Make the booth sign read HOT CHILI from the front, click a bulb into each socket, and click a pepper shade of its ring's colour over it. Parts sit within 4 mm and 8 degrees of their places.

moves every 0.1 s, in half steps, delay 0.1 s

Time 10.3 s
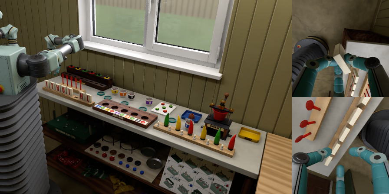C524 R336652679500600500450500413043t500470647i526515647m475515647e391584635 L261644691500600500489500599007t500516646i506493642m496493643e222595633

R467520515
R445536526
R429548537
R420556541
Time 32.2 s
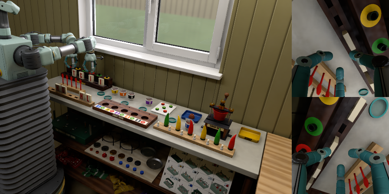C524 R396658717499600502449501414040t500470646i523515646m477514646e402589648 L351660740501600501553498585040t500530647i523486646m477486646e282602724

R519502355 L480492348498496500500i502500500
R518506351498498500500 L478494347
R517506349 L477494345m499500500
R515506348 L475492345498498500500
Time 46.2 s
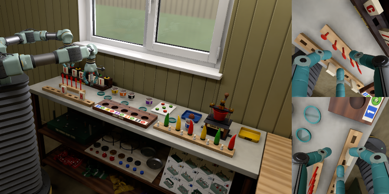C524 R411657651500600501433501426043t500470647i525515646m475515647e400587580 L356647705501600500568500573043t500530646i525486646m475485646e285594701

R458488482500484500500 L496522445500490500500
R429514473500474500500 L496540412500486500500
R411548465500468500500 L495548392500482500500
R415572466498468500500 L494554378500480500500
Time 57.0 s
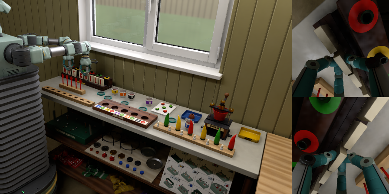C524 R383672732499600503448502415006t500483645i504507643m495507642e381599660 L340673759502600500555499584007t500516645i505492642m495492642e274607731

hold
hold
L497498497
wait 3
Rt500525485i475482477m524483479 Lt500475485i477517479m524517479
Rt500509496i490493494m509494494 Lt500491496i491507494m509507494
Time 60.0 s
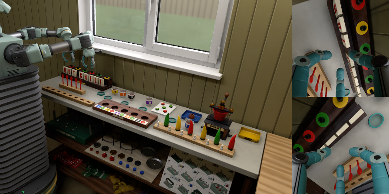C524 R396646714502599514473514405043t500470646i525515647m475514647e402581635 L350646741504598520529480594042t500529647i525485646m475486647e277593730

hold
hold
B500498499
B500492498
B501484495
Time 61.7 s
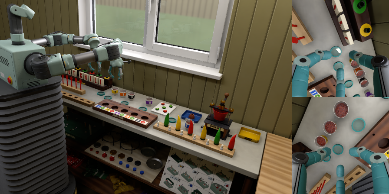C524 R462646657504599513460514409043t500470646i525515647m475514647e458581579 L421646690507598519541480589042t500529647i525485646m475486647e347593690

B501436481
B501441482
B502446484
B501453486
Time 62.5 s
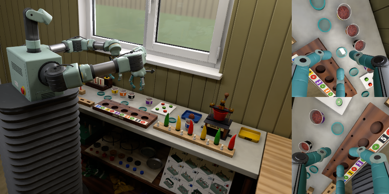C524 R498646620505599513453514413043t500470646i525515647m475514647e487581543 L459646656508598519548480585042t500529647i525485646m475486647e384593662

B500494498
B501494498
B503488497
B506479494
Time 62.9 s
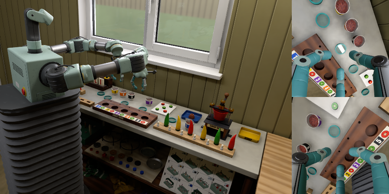C524 R499646618505599513453514413043t500470646i525515647m475514647e489581540 L461646655509598518548480585042t500529647i525485646m475486647e388593660

L508498490 B508469491
B510460488
B511453486
B513447484
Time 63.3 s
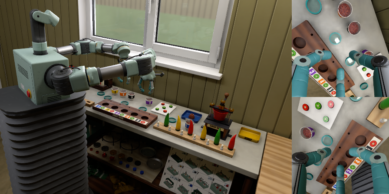C524 R516647604505599513449514415043t500470646i525515647m475514647e502581527 L479646642509598518551480583042t500529647i525485646m475486647e405593650

B514442482
B515438481
B515435480
B516432479
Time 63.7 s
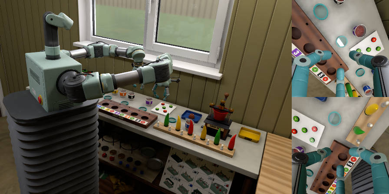C524 R537646585506599512446514417043t500470646i525515647m475514647e517581511 L501646625510598518555480581042t500529647i525485646m475486647e425593638

B516431478
B516431478
B515432479
B515435481
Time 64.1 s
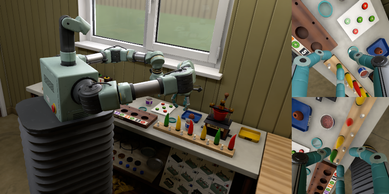C524 R566646554507599512440514421043t500470646i525515647m475514647e544581479 L533646596511598517560480577042t500529647i525485646m475486647e461593613

B514440482
B513445483
B512451485
B510458487
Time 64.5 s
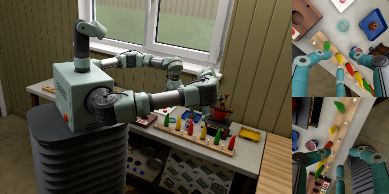C524 R584646533507599512437514424043t500470646i525515647m475514647e557581461 L553646576512598517564480574042t500529647i525485646m475486647e479593598

B508466489
B506474492
B505483495
B503492498
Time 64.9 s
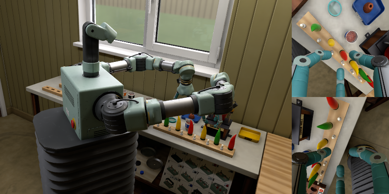C524 R595646519507599512435514426043t500470646i525515647m475514647e567580447 L565646563512598516566480573042t500529647i525485646m475486647e493593586

R495496503
hold
hold
hold
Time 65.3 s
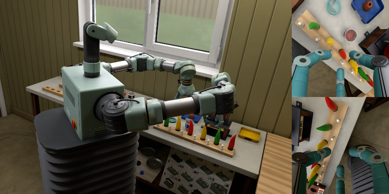C524 R596646519508599511435514426043t500470646i525515647m475514647e568580445 L566646563512598516566480573042t500529647i525485646m475486647e495593585

hold
hold
hold
hold
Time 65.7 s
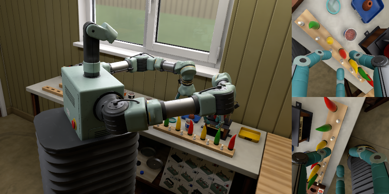C524 R596646518508599512434514426043t500470646i525515647m475514647e568581445 L566646562512598516566480572042t500529647i525485646m475486647e495593584

hold
R513518503501496498500t500504500i496498500m503498500 L494518491501496498500t500498500i499501501m501501500
R533542506503490497500 L493544481505490495500t500490496i489506496m512507495
R556574509503484495500t500504500i497498500 L490576469508484492500t500496500i498501500m503502500
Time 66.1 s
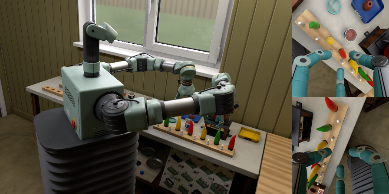C524 R597647519508599512435514425039t500472646i524514647m476514647e568581445 L566647562513598517565479573041t500528647i525486647m475486647e495593584

R569592513504480493500t500504499i494496498m506497498 L490596461512478489500t500491497i489506496m511506496e512560482
R576604514504480493500t500513495i483490492m517490492 L487608458511476487500t500481492i477513487m522513487e517550477
R576606514506480492500t500503499i495497498m505497498 L487610458511476487500t500503501i502499502m497498502e518546473
R560598509504484493500t500497502i505503502m495503502 L488598468510482489500m490494505e514538476
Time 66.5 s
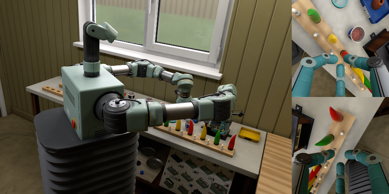C524 R610664522509598515445518419014t500482643i511507642m488507642e569594452 L565664556516596525554470579003t500512641i507496640m493496639e497603582

R543582506504488493500 L490580478507488494500e511534479
R521554503i507504503 L493550487e510520483
R506528500501496498500 L495526495501496498500e506510490
hold
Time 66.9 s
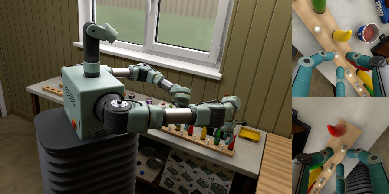C524 R615675523511598518450521416033t500475647i521512647m479512646e568602456 L564675553517594529549467581033t500525646i521488647m479488646e499606579

hold
hold
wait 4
L499498502
hold
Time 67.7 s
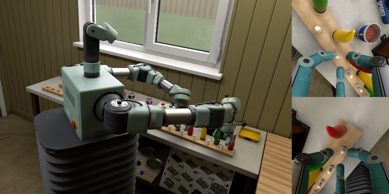C524 R615675522511598518450521416033t500475647i521512647m479512646e568602456 L564675553517594529548466581034t500525646i521488647m479488647e499606579

hold
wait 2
R500504498t500505500i496497500m503498500 L497504497t500495500i495503500m504502500
R501512496 L497512495
R501526496t500505500i495497500m504498500 L497524495t500495500i495503500m504502500
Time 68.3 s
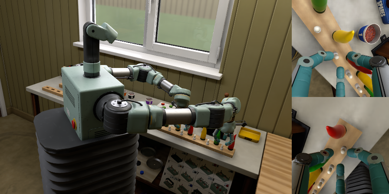C524 R616676522511598518450521416030t500478647i520511647m480512646e567603456 L564676553517594529548466581029t500523646i519489647m480488647e499607579

R500534498t500505500i495498500m504498500 L497534497500500502500t500495500i495503500m504503500
R498536499t500505500i495498500m504498500 L498536499t500495500i495503500m504503500
R496532501t500505500i495497500m504498500 L498532500t500495500i495503500m504503500
R496522499t500505500i495497500m504498500 L498522500t500495500i495503499m505502500
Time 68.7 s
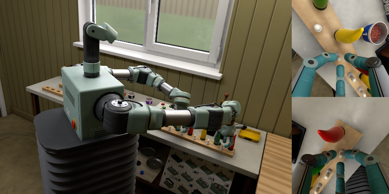C524 R616681522510598518450520416018t500484647i514508647m484509646e567607458 L564681553517594529548467581017t500516646i513492647m485492647e499610578

Rt500505500i495497500m504498500 L496512501t500495500i495503499m505502500
Rt500505500i495497500m504498500 Lt500495500i495503500m505502500
R496500499t500505500i495497500m504497500 L498500500t500499499i499501499m502501499
Rt500505497i493496496m506496497 L498502500t500491495i489506493m512507493
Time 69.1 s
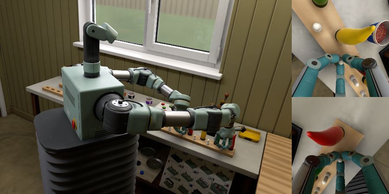C524 R616683522511598518450521416009t500489647i510506648m487508647e567608458 L564683553517594529548467581009t500512647i509495647m488493648e499611577

R496496499t500513492i482490487m517490489 L498498500t500483489i479512484m522513484
R493472498t500521486i474485478m526485480 L498468500t500478486i473515478m528516478
R489438497501504498500t500522486i473485477m527485479 L498434500m527515479
R472400495503512497500 L499392504500502498500
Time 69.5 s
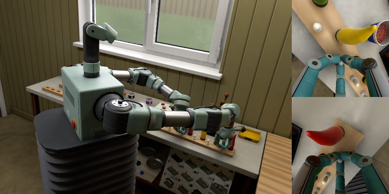C524 R616682522510598518450520416005t500491646i508504646m489506646e567606457 L564682553516594529548467581005t500511645i508496645m489494646e499609578

R452378490503520495500 L501368512500506498500t500480488i474514480
R430370485503530497500i473486479 L514372538501518498500
R419370481503536495500 L528390569503532495500
R413374481503540495500 L541416597505542495500
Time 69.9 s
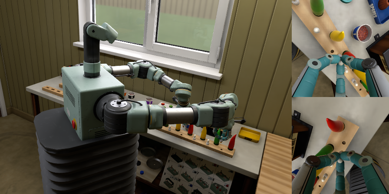C524 R610664521515597518442523422005t500491646i508504646m489506646e570592446 L565664556519594528552466578005t500510645i508496645m489494646e498597582

R413378483505540495500 L548434609506548492500
R420390487505536497500 L545448606506544492500
R433408488503530497500 L538456592506540492500
R454438491 L523470560
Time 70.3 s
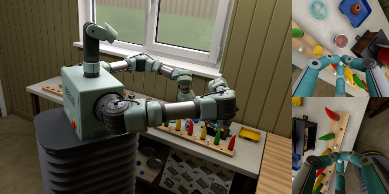C524 R597646518521596517428527437005t500491646i508504646m489506646e569580439 L573654572528592525568462563005t500510645i508496645m489494646e492593588

L512482532
Ri473487479m527485479
hold
hold
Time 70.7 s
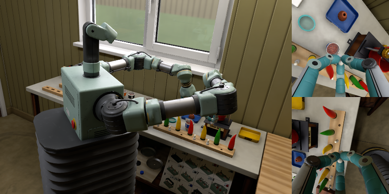C524 R593641517523596516424528441005t500491646i508504646m489506646e568577438 L576651578532592524572460556005t500510645i508496645m489494646e491592589

hold
L496496499500502500500
hold
B500503501
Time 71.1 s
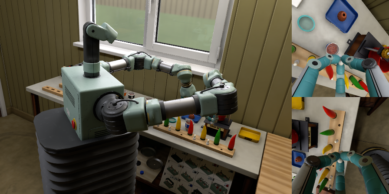C524 R593641517523596516424528441005t500491646i508504646m489506646e568577438 L576651578532592524573460556005t500510645i508496645m489494646e491592589

L498498499 B498510506
B496522512
B494534519
B492545525
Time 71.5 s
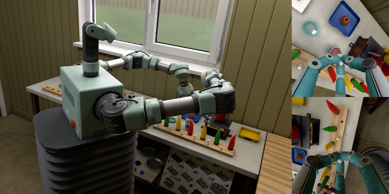C524 R588641526522596517426528439005t500491646i508504646m489506646e564577448 L569651586531592525571460557005t500510645i508496645m489494646e482592597

Rt500520487i473488479m527485478 Li474513480m527515479 B490553531
B489560535
B488565538
B487568539
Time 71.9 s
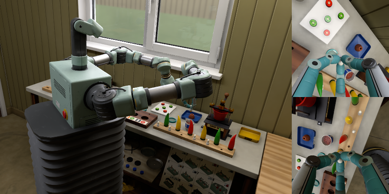C524 R565641559520596519432528432005t500491646i508504646m489506646e550577478 L540651617529592527565460564005t500510645i508495645m489494646e454592618

B486568539
B487566538
B488562536
B489557533
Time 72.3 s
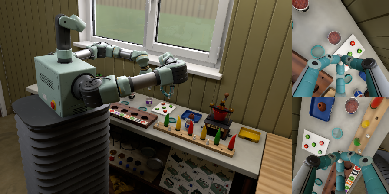C524 R536641592518596521440528425005t500491645i508504646m489506646e531577509 L505651647526592530558460571005t500510645i508495645m489494646e420592639

B491549528
B493539522
B495527516
B497515509
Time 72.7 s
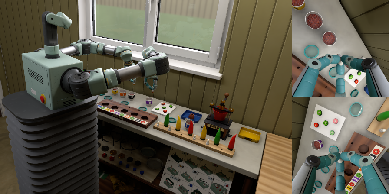C524 R516641612517596521445527421005t500491645i508504646m489506646e517577528 L482651664524592532553460575005t500510645i508495645m489494646e398592649

B500507504
B502509505
B503519511
B504532517
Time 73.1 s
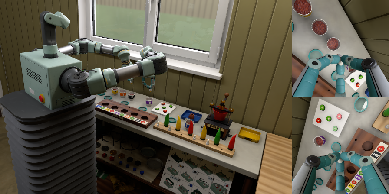C524 R515641614516596523446528421005t500491645i508504646m489506646e515577531 L480651666523592533552460575005t500510645i508495645m489494646e395592651

R483494513500500498500 B506543523
B507552528
R491496504i473489479 B507559533
Lt500481489i473512480m528515478 B507564535
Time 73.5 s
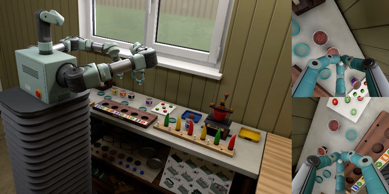C524 R491641642515596524453528416005t500491645i508504646m489506646e499577560 L452651691521592534545460580005t500510645i508495645m489494646e369592669

B508567536
B509568537
B508567537
B507564536
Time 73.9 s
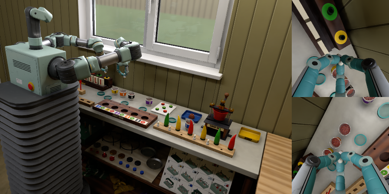C524 R461641672512596525461528412005t500491645i508505646m489507646e477577591 L417651717517592536537460584005t500510645i508495645m489494646e336592687

B507559533
B507552529
B506543524
B504533518
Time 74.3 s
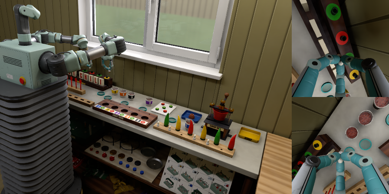C524 R432641695510596526469528409005t500491645i508505646m489507646e456577615 L385651736514592537530460587005t500510645i508495645m489494646e308592698

B503522512
B502511506
hold
Rt499519488m528485478
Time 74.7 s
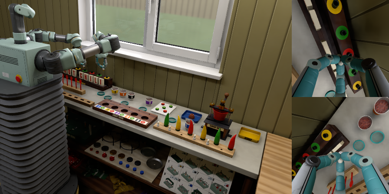C524 R425641701510596526471528408005t500491645i508505646m489507646e451577621 L377651740513592538528460587005t500510645i508495645m489494646e301592701

hold
hold
hold
hold
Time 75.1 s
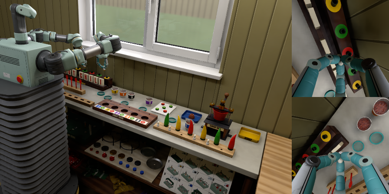C524 R426641700509596526471528408005t500491645i508505646m489507646e451577621 L377651740513592538528460587005t500510645i508495645m489494646e301592701

hold
hold
hold
R500508516502506500500 L493502520504510499500
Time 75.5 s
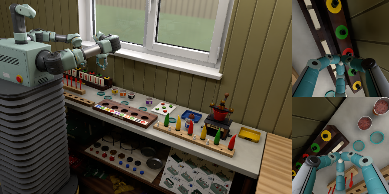C524 R426641701509596526471528408005t500491645i508505646m489507646e451577621 L377651740513592538528460587005t500510645i508495645m489494646e300592701

R500520539504512499500 L487506545506520499500
R498536566506522499500 L479514571509530496500
R499548587506528499500 L476520584509536496500
R500556597508530498500 L477530578509532496500
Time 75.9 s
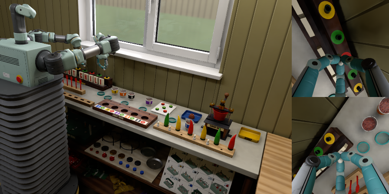C524 R426645709512595527463530412005t500491645i508505646m489507646e446581628 L375653749519590539538457582005t500510645i508495645m489494646e297595702

R501560595508530498500t499519488m529485477 L482534560506526499500
R501558576506524499500t499518488 L490528534
R501552551502518500500t499518488
R500536525t499518489
